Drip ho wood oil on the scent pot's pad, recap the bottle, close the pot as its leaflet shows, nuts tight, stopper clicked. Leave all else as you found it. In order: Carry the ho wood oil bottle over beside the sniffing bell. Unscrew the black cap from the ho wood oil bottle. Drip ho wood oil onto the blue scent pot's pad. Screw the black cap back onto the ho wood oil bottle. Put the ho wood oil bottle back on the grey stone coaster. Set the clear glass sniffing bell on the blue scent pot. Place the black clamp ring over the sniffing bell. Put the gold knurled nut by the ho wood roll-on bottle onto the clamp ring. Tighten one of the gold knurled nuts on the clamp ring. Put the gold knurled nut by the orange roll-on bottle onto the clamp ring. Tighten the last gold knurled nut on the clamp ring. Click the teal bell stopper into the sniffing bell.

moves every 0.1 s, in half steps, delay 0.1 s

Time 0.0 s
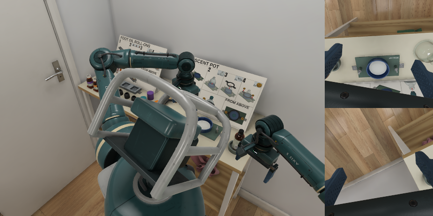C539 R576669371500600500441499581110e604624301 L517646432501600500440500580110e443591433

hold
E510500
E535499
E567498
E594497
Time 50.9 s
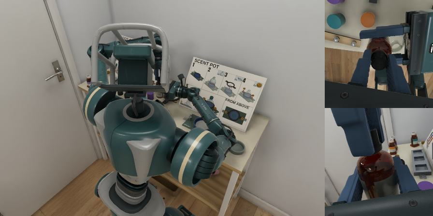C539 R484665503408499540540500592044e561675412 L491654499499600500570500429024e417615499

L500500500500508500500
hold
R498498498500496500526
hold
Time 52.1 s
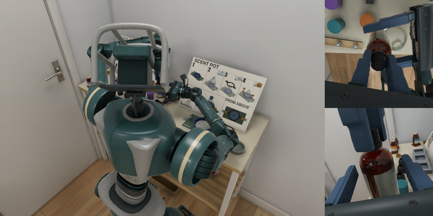C539 R489665501407500538538500593070e564674411 L491654499500600500566500425024e417615499

R580502466498500496500
R588504450493500478500
R597506431486498461500 L508498496
R604510421482498453500 L543498476500498500500
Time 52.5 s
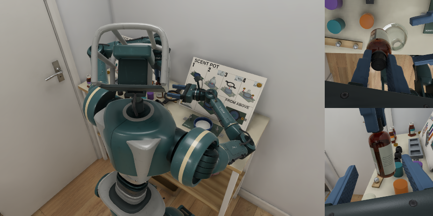C539 R508665491408511538538499593070e577672400 L492654499500600499566500425024e417615499

R604512419480500451500 L582500458500494500500
R606512419480500451500 L602504451500494500500e598474503
R608510421480500451500 L604506449500494500500
R610510420480498451500e539428434 L600506449500494500500
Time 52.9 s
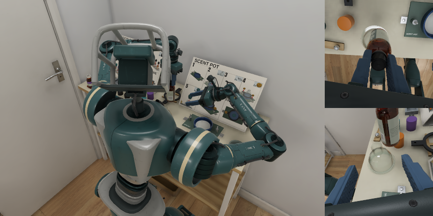C539 R531667473419549534538500592070e594655384 L509655490499600500569500427024e432612500

R612510418480498451500e529428440 L600508449500494498500
R610510418482498451500 L600512449500494498500
R612508418481500449500 L602514449502492500500
R614506418479500449500 L602516449502492500500e600500461
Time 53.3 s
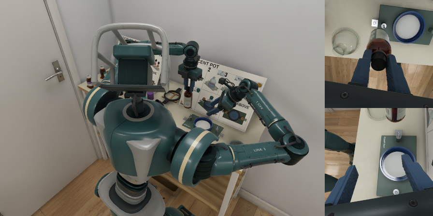C539 R556669454443579524538499593070e601640370 L532657478499600500572500431024e455610497

R614506418480500451500 L598520451500494498500e596502455
R614506418480500451500 L590522455500494498500e586510454
R616504418480498451500 L578522462e574514456
R610502422480498453500 L547514478500498498500
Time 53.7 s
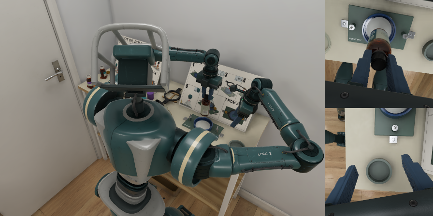C539 R581670436476596511538499593070e602633358 L552662466499600500575500434024e477611487

R595500433484500459500 L514504495
R554500461489500475500
R519498487
L500500500
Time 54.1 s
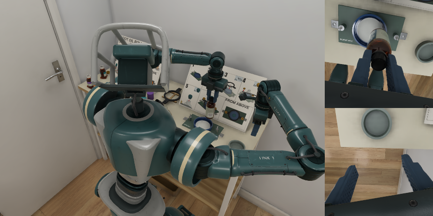C539 R597670424499600501538500593070e602630349 L556663465500600500576500435024e482612483

hold
hold
hold
hold
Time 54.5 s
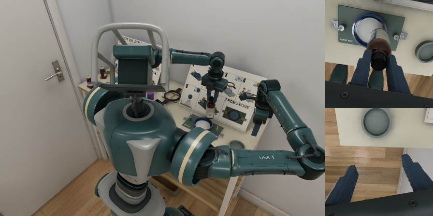C539 R597670424499600500538500593070e602630350 L556663465500600500576500435024e482612483

L498498502
hold
hold
hold
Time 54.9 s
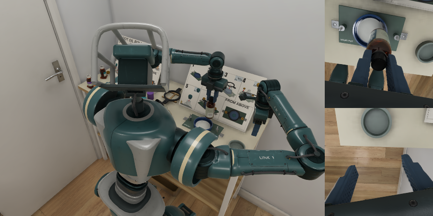C539 R597670424499600500538500593070e602630350 L556663465500600500576500435024e482612484

B500499496
L500498500 B501497483
B501493466
B501489451
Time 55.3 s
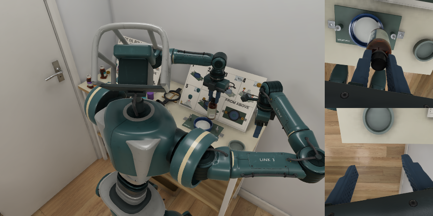C539 R599670419500600500541500591070e602630347 L559663462500600499573499432024e485612483

B501486441
B501485436
B501486440
B500489448
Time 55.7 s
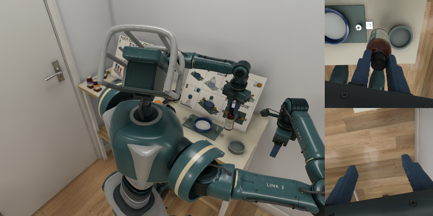C539 R609670391499600500557500582070e599630322 L578663440500600500560500420024e507612476

R498500501 B500492461
B500495477
hold
hold
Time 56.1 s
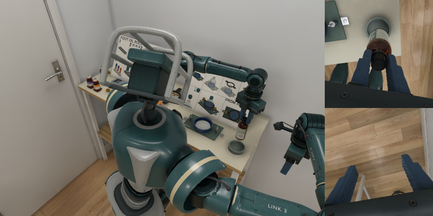C539 R612671375499600501565500576070e593630304 L586663427500600500551500414024e521612469

hold
hold
hold
hold
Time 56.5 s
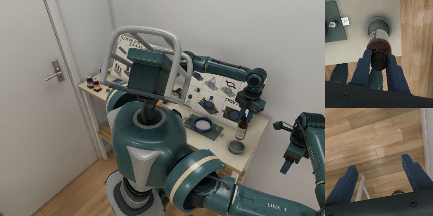C539 R611671376499600500565500576070e593630304 L585663428500600500552500414024e521612469

hold
L501544497
L500582496
L501562497
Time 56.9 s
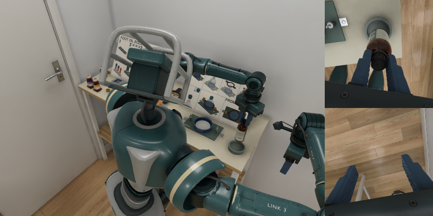C539 R611670376500600500565500576070e593630304 L585670427500600500551500414024e522614469

hold
hold
hold
hold
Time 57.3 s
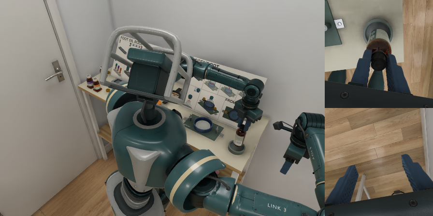C539 R611670376500600500565500576070e593630304 L586675427500600500551499414024e522618470

L499512503
L497524503
L497528503e501504502
L499524503e499504503
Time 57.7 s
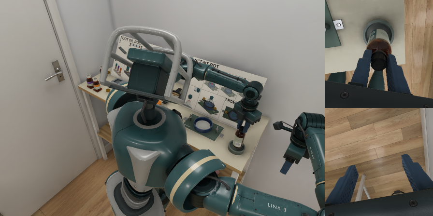C539 R611670376499600500565500576070e593630304 L585678428500600499551499414024e522620471

L500518500
L500514500
L500510500
L500506500
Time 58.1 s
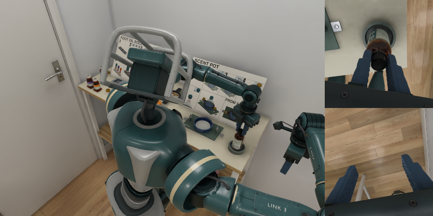C539 R612670376499600500565500576070e593630304 L585682428500600499551499414024e522621471

hold
hold
L500504500500502500518
hold
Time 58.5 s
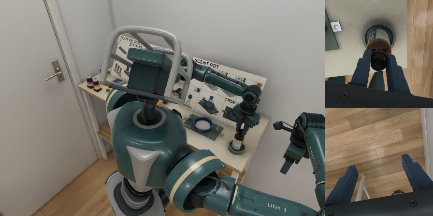C539 R611670376500600500565500576070e593630304 L585682428500600499551499414024e523621471

L500504500500500500500
hold
L498494501
L491468505500498500500
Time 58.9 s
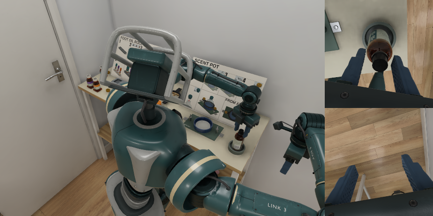C539 R611671376499600500565500576070e593630304 L585683428500600500551500414042e523622471

L478442515500496500503
L445452536500490500500e454466548
L416480554500486500500e431476572
L402496563499486503500e417488579
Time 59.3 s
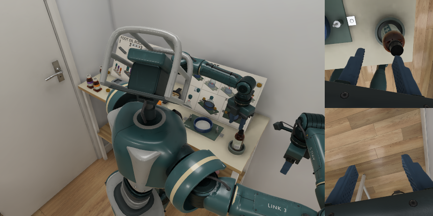C539 R612671376499600500565500576070e593630304 L577674434501600500556500417045e517616477

L400502564499484503504e410492573
L400506562501484502500
L400508562501484502500
L399508565499484503500
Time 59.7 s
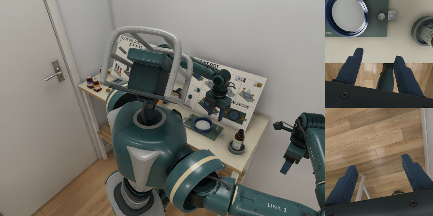C539 R612671376499600500565500576070e593630304 L555674448501600500565500424049e497615493

L400510564499484503500e388510543
L400510562501484502500e384512534
L402510562501486502500e381520525
L402512563501486502500e375528516
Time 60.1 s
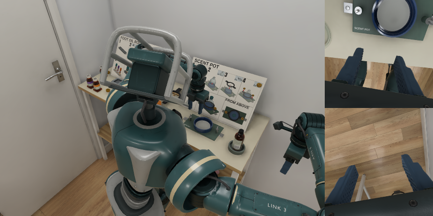C539 R611670376499600500565500576070e593630304 L534676463501600500574499433049e472617504

L400514564501484502500e371534505
L400514564501484502500e372536491
L402514563499484503500e370538479
L409512559500486500500
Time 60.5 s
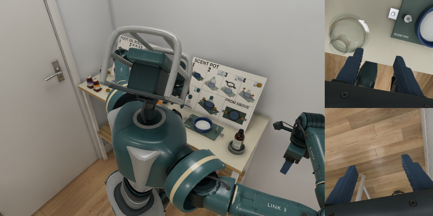C539 R611670376499600500565500576070e593630304 L512679478501600500581499442049e444624505

L418512553501488502500
L450508532501492502500
hold
hold
